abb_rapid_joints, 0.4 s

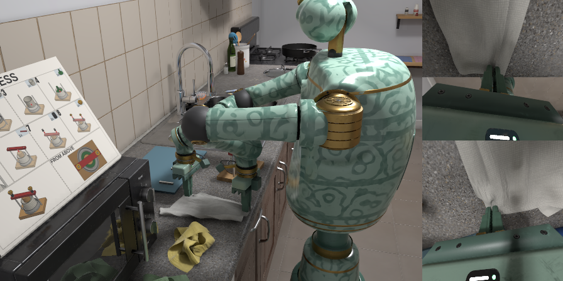R joints 69 14 -86 75 98 -98 -74, 484 -53 13, 0 1 -100, 25 97 1, 3. L joints 93 4 -125 115 91 -69 116, 274 11 13, 1 0 -100, -33 -95 0, 5. Torso joints 430. Base. Camera 128 1126 726, 20 -90 -39, -98 -21 -4
T_ROB_R: MoveAbsJ [69.0,14.4,-85.6,75.2,98.1,-98.3,-74.2], vmax, fine, tool0;
T_ROB_R: g_MoveTo 2.5;
T_ROB_L: MoveAbsJ [93.2,4.1,-125.3,115.5,91.4,-69.0,116.4], vmax, fine, tool0;
T_ROB_L: g_MoveTo 4.7;
Set_torso [430.2];
Set_base [0.0,0.0,0.0];

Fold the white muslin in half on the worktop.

T_ROB_R: MoveAbsJ [69.3,14.8,-85.4,75.7,98.5,-98.5,-73.6], vmax, fine, tool0;
T_ROB_R: g_MoveTo 0.0;
T_ROB_L: MoveAbsJ [93.8,4.1,-125.1,115.7,92.3,-69.2,116.2], vmax, fine, tool0;
T_ROB_L: g_MoveTo 0.0;
Set_base [0.0,-0.1,0.0];
